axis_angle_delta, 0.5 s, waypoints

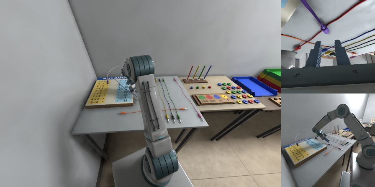R 489 -108 60, -59 -31 -74, 46 -89 1, 25. Base. Head -23 43. Camera 0 117 587, 67 -29 -68, -39 -92 0

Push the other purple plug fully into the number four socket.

position: -0.9 0.2 -3.7; rotation: 0.25 -0.44 0.86 11.2; gripper: 2.6
base: 0.0 0.0 0.0
